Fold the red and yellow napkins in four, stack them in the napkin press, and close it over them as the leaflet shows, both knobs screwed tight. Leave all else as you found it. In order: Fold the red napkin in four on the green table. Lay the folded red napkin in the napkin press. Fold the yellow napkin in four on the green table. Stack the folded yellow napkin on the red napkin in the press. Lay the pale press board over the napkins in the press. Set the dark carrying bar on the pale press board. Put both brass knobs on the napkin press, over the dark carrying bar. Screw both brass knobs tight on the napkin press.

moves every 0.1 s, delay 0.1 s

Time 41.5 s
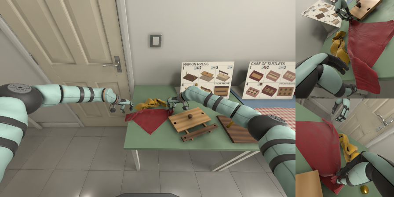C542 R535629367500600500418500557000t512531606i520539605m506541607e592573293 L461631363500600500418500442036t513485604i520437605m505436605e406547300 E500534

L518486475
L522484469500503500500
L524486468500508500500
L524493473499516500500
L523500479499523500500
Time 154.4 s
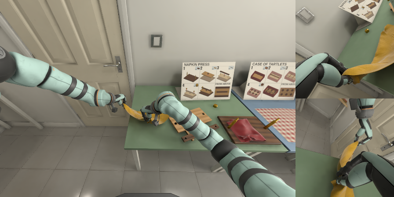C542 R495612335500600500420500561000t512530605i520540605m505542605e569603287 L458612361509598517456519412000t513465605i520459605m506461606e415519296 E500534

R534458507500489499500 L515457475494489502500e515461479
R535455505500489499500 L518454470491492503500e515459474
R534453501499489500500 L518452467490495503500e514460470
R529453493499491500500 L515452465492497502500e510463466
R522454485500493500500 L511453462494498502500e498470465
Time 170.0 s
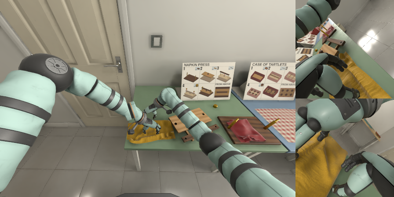C542 R498631349500600500400500493044t512512604i520568605m505567605e558598292 L500631324500600500400500493056t513495604i520427606m505426605e437530304 E500534

R500505498t500495500i500504500m500504500 L500505499t500502500i500498500m500498500
R500511498 L500512499
R500513498 L500514499
R499512498 L500512499
R500510498 L500510499
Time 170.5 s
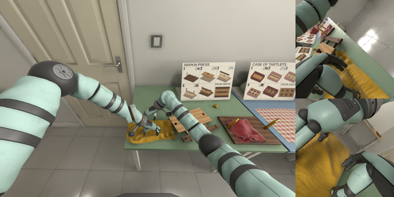C542 R498637349500600500400500493052t512507604i520572605m505571605e557600290 L500637324500600500400500493059t513497604i520425606m505425605e437535305 E500534

R500509498 L500509498
R500508498 L500508498
R500507499 L500507499
R500503499
hold
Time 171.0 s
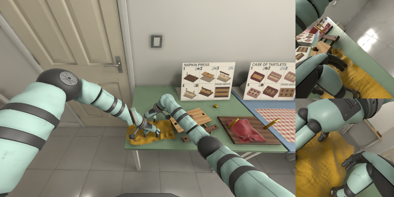C542 R498641349500600500400500493052t512507604i520572605m505571605e556601290 L500641324500600500400500493060t513497604i520424606m505425605e436540307 E500534

Rt500507500i500494500m500495500 Lt500494500i500504500m500505500
hold
Lt500494500
Rt500505500i500495500m500496500 Lt500495500i500504500m500505500
Rt500505500i500495500m500496500 Lt500495500i500504500m500505500
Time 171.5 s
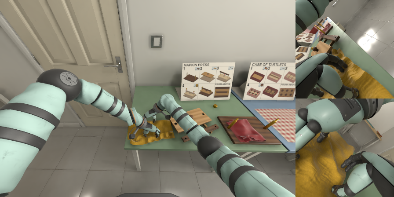C542 R498641349500600500400500493042t512512604i520567605m505566605e556601290 L500641324500600500400500493051t513492604i520427605m505429605e436540307 E500534

Rm500496500 Lt500495500i500504500m500505500
Rt500504500i499495500m500496500 L499501499t500495500i500505500m500505500
Rt500504500m500496500 Li500505500m500505500
Ri500495500m500496500 Lt500496500i500505500m500505500
Rt500504500m500496500 Lt500496500i500505500m500505500
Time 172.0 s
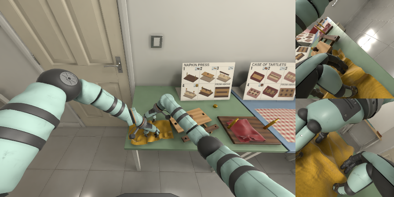C542 R498641349500600500400500493032t512516604i520562605m505560605e556601290 L500641324500600500400500493041t512487604i520432605m505436605e436540307 E500534

Rt500504500i500496500m500496500 Lt500496500i500505500m500505500
Ri500496500m500496500 Lt500496500i500505500m500505500
Rt500504500i500496500m500496500 Lt500496500i500505500m500505500
Rt500504500i500496500m500496500 Lt500496500i500505500m500505500
Rt500504500i500496500m500496500 Lt500496500i500505500m500505500
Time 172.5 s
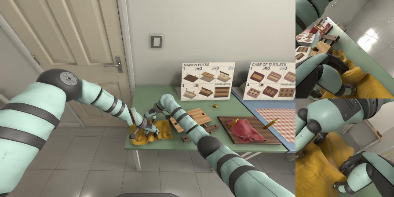C542 R498641349500600500400500493024t513519604i520557605m505555605e556601290 L500641324500600500400500493032t512484604i520437605m505442605e436540307 E500534

Rt500505500i500496500m500496500 Lt500496500i500505500m500505500
Ri500495500m500496500 Lt500495500i500505500m500505500
Rt500505500i500495500m500496500 Lt500495500i500506500m500505500
Rt500505500i500495500m500496500 Lt500495500i500506500m500505500
Rt500505500i499495500m500496500 Lt500495500i500506500m500505500
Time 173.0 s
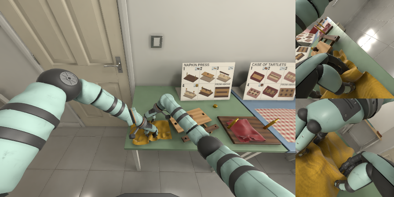C542 R498641349500600500400500493015t513523605i521552605m505549605e556601290 L500641324500600500400500493021t512479605i520444606m505449606e436540307 E500534

Rt500506500i499494500m500496500 Lt501494500i500506500m500506500
Rt500507499i499494499m500496500 Lt501494500i500506500m500506500
Rt500507499i500493499m500496500 Lt501494500i500506500m500506500
Rt500506500i500493499m500495500 Lt500493499i500507499m500506499
Rt500506500m500495500 Lt500492499i500507499m500506499
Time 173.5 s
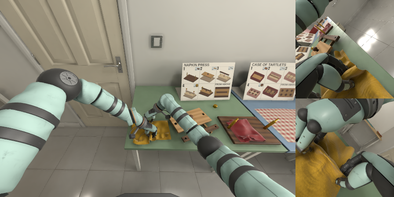C542 R498641349500600500400500493004t513528605i520546606m505543605e556601290 L500641324500600500400500493008t513475605i520451606m505456606e437540307 E500534

Rt500501500i499494499m500495500 Lt500496499i500507499m500502499
Rt500502499m500497499 Lt500497499m500501499
Rt500509498m500496498 Li499506499
Rt501514496i498496498m499495497 Lt500495499i499503499m500502499
Lt500491498i498503499m500504498
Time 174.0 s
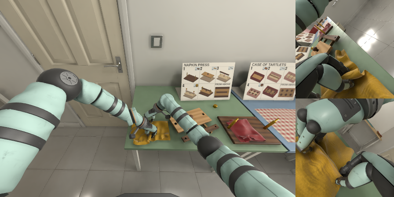C542 R498641349500600500400500493000t513528605i520542606m506541606e556601290 L500641324500600500400500493004t513474605i521457606m505457606e437540307 E500534

Ri498495498 Lt501488497i498504498m500505497
Lt501488497
Lm499505498
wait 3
R501488500 L500488500
R501475500 L500475500
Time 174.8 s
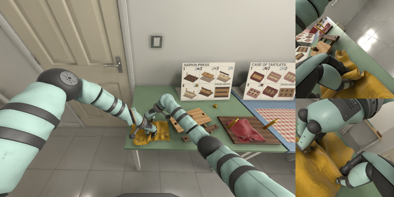C542 R498641349500600500400500493000t513529605i520542606m504541606e557601290 L500641324500600500400500493001t513472605i520458605m505458605e437538306 E500534

R500468499 L500468499
R500469497 L500469497
R500480498 L500480497
hold
hold
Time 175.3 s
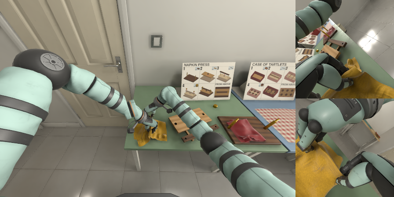C542 R498628349500600500400500493000t513530605i520542605m504541606e559597293 L500628324500600500400500493000t513470604i520458605m505459605e437527304 E500534

R500499500
hold
R500498498
hold
hold
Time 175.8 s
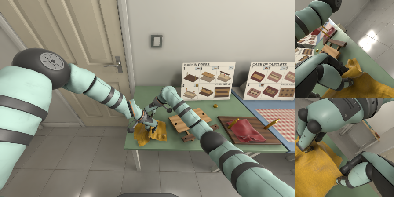C542 R498628348500600500400500493000t513530605i520542605m504541606e559597292 L500628324500600500400500493000t513470604i520458605m505459605e437527303 E500534

hold
R500475499 L500475499
R500450499 L500451499
R500441498 L500442498
R500442498 L500442497
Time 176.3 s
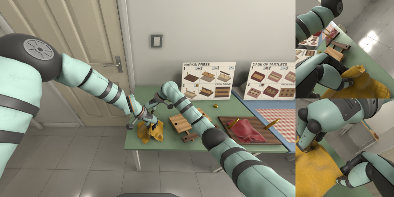C542 R498614348500600500400500493000t513530605i520542605m504541606e561590296 L500614324500600500400500493000t513470604i520458605m505459605e438512296 E500534

R500443499e499470514 L500443498
R500443500 L500443500
R500443500 L500444500e500470474
R500447499 L499447499e494478478
R500467498 L499467498e495489488
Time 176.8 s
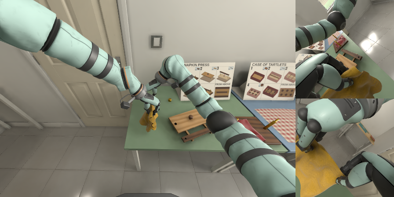C542 R498583349500600500400500493000t513530605i520542605m504541606e562572304 L500583324500600500400500493000t513470604i520458605m505459605e438493281 E500534

R500489499
hold
R500499500
L500499499
hold
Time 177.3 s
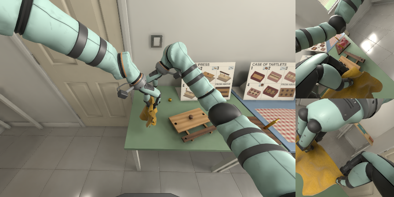C542 R498578348500600500400500493000t513530605i520542605m504541606e562570304 L500578324500600500400500493000t513470604i520458605m505459605e437491280 E500534

B500498500
B500493500
B500486500
B500479500
B501471499
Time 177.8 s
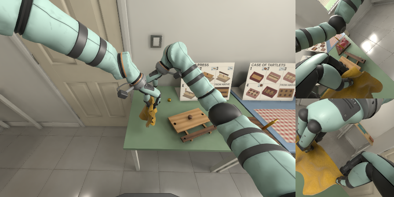C542 R499578348501600500400501493000t513530605i520542605m504541606e565570304 L501578324501600500400501493000t513470604i520458605m505459605e441491280 E500534

B501464499
R503499499 B501457500
B501452500
B501446499
B501442499
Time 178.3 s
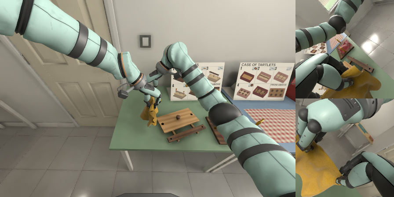C542 R499578348500600500400500493000t513530605i520542605m504541606e562570304 L500578324500600500400500493000t513470604i520458605m505459605e438491280 E500534

B502438499
B502434499
B501432499
B501431499
B502430499
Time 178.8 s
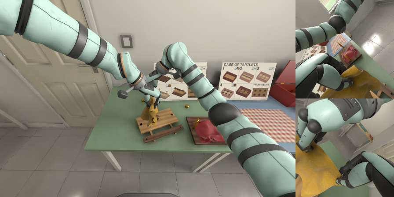C542 R498578348500600500400500493000t513530605i520542605m504541606e566570304 L500578324500600500400500493000t513470604i520458605m505459605e441491280 E500534

B502430499
B501431499
B501434500
B502437500
B502440499
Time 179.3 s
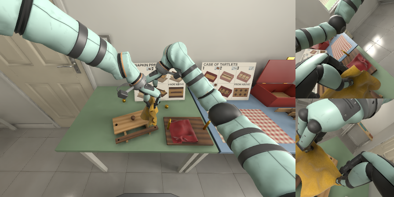C542 R498578348500600500400500493000t513530605i520542605m504541606e564570305 L500578324500600500400500493000t513470604i520458605m505459605e440491280 E500534

B501444499
B501449499
B501455499
B501461500
B501468500
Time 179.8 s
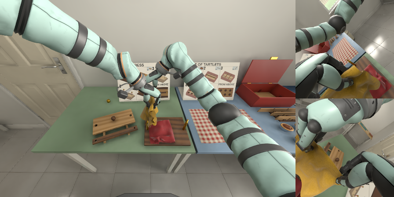C542 R498578348500600500400500493000t513530605i520542605m504541606e562570305 L500578324500600500400500493000t513470604i520458605m505459605e438491280 E500534

B501475500
B500482500
B500490500
L498498498
hold
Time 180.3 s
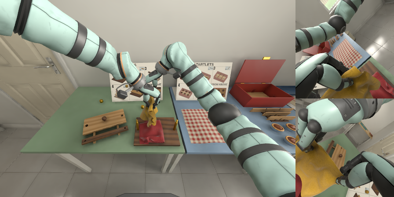C542 R498578348500600500400500493000t513530605i520542605m504541606e560570304 L500578324500600500400500493000t513470604i520458605m505459605e436491280 E500534

hold
hold
hold
hold
hold
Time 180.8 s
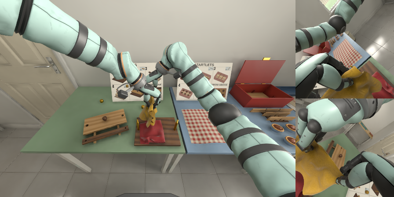C542 R498578348500600500400500493000t513530605i520542605m504541606e562570304 L500578324500600500400500493000t513470604i520458605m505459605e438491280 E500534

hold
hold
hold
hold
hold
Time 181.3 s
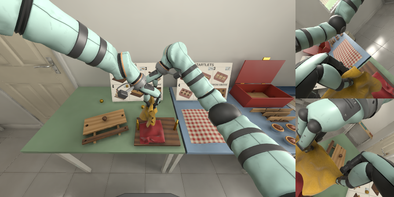C542 R498578348500600500400500493000t513530605i520542605m504541606e562570304 L500578324500600500400500493000t513470604i520458605m505459605e438491280 E500534

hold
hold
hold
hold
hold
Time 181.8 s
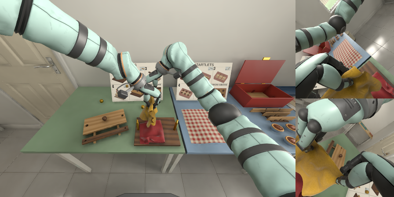C542 R498578348500600500400500493000t513530605i520542605m504541606e562570304 L500578324500600500400500493000t513470604i520458605m505459605e438491280 E500534

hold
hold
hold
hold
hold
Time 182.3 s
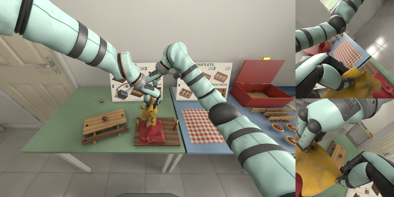C542 R498578348500600500400500493000t513530605i520542605m504541606e562570304 L500578324500600500400500493000t513470604i520458605m505459605e438491280 E500534

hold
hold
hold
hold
Le488508508
